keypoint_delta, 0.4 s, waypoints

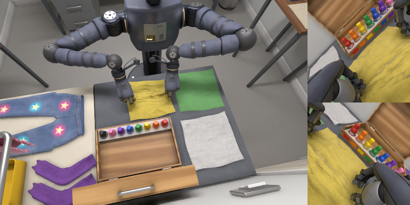R -136 830 408, 0 100 0, 38 0 -93, 18, tips 15 31 126, 26 65 127, 7 64 127, -9 40 64, -21 39 58. L 68 830 443, 0 100 0, 3 0 100, 0, tips 14 -42 122, 23 -47 125, 6 -52 123, -10 -43 56, -22 -42 51. Base. Camera 863, -1 91 42, 100 1 0

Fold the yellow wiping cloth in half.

R500500500482501546520501452t500473498i497524498m499525499r500500501l500500501 L500500500t503492497i498505498m500502498r500501500l501501500 B500500500
